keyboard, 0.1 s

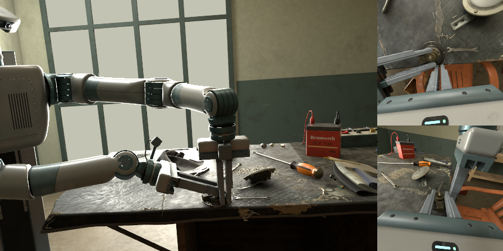R 53 330 810, 93 35 8, 8 0 -100, 30. L 77 343 768, 0 100 0, 100 0 1, 6. Camera 370, -1 18 98, 100 7 0

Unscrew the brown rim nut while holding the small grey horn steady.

R> x30 L> d1 q7 x6
